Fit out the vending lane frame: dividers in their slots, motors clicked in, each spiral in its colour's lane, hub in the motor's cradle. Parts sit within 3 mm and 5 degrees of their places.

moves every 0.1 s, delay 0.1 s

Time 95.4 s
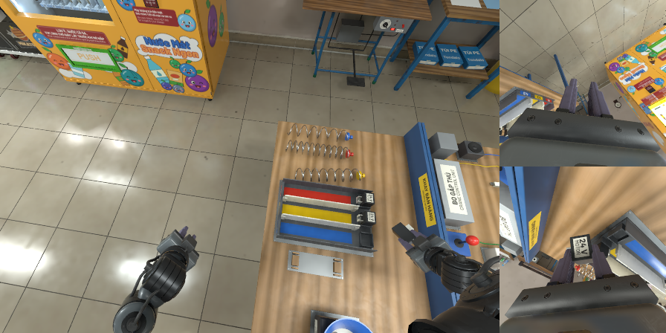C563 R628696283508584553428542445035e644572276 L454679281496582557436454562024e433644164

R487491501494471484500
R488492500495471484500
R488494500496471485500
R488495500496471485500
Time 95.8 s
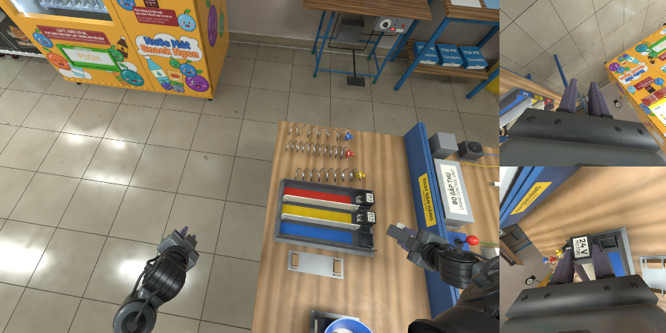C563 R623692283507587548470548417035e644565278 L454679281496582557436454562024e433644165

R488497501497471484500
R488498501498470484500
R488499501499471485500
R488500501499471484500
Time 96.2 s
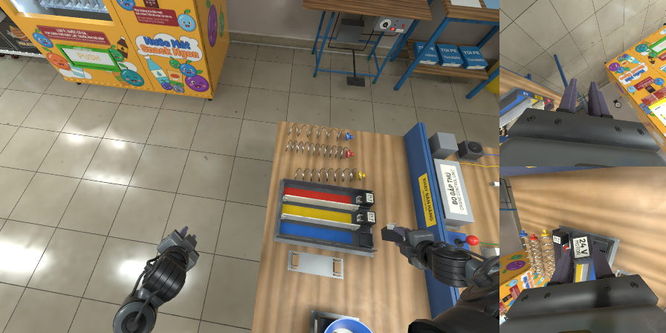C563 R618691284507588547521545413035e644565278 L454679281496582557436454562024e433644164

R489502501500471483500
R489504502501471484500
R490506501502471483500
R490508502502471482500
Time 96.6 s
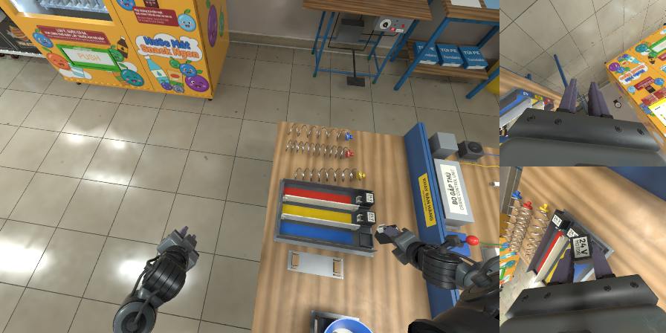C563 R613692284507586550566534432035e644570277 L454679281496582557436454562024e433644165

R491511501503472481500
R493513502505473481500
R495518501505477483500e493538494
R498523501504482486500
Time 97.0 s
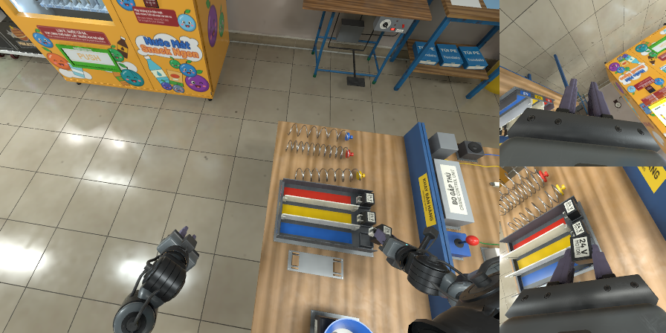C563 R609696285508581557594513468035e643583274 L454679281496582557436454562024e433644165

R498524502503489491500
R500523500
R500518500
R500512500
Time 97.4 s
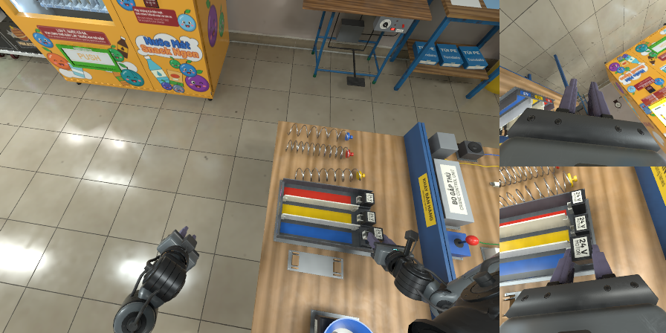C563 R608707285509578563599500486035e640596272 L454680281496582557436454562024e433644165

R500506500
hold
hold
R501503500499500500500
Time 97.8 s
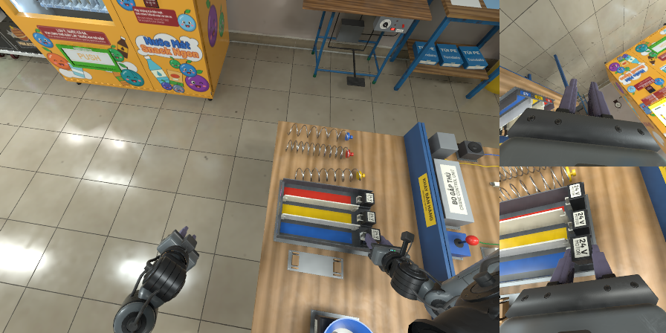C563 R608710285509578562599501486035e639599272 L454680281496582557436454562024e433644165

R501506500
R500504501501500500500
R500502501503500500500
R500503499506500499500
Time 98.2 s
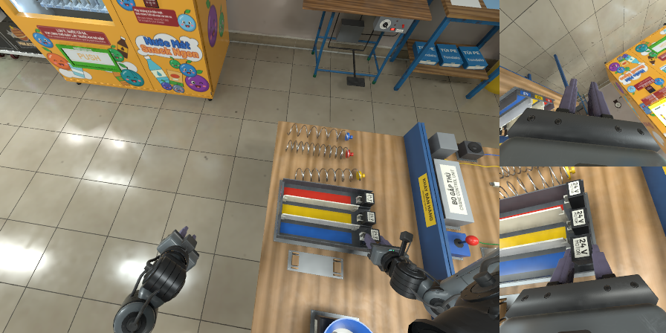C563 R608712285509578562599501486035e639599271 L454680281496582557436454562024e433644164

R500504497508500498500
R501503498506500499500
R502503499
R502504500
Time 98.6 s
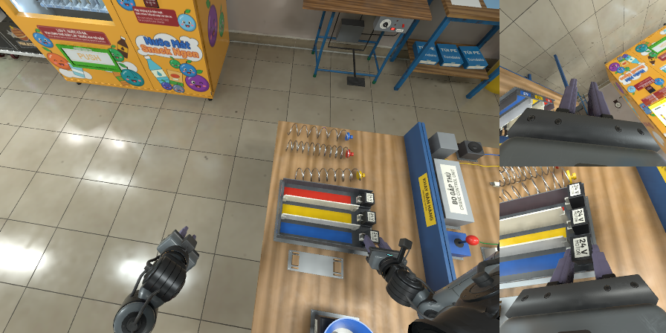C563 R608714284510572569599501486035e636607268 L454680281496582557436454562024e433644165

R500505500
hold
hold
hold
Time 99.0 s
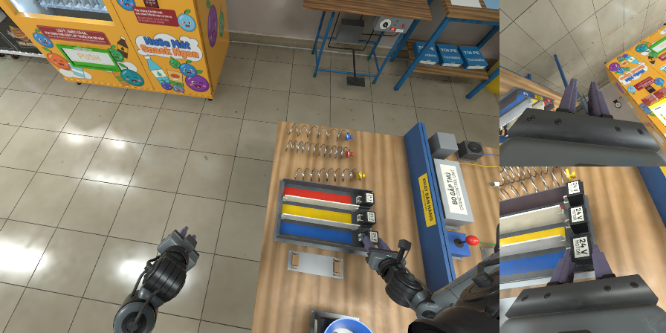C563 R608715284510572569599501486035e636608267 L454680281496582557436454562024e433644165

R500504500
R500507500499500499500
R500508500
R500508500
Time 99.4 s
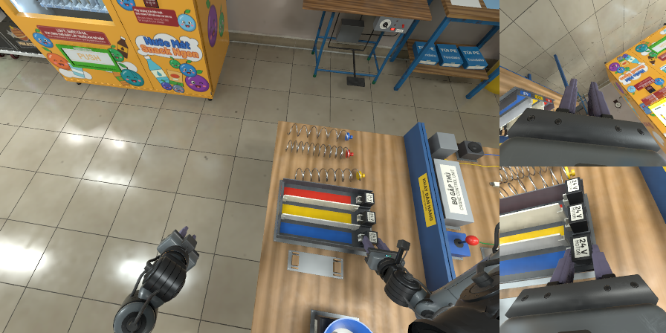C563 R608717284510572569599500486035e635609267 L454680281496582557436454562024e433644164

R500509500
R500511500
hold
hold
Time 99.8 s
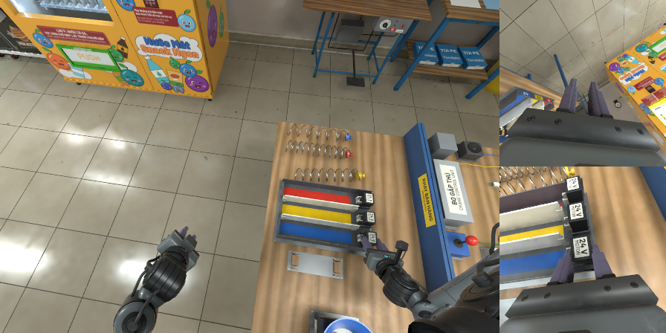C563 R608718284510571569599500485035e635610266 L454680281496582557436454562024e433644164

hold
R500507500
R500503500
R500501501
R500499501
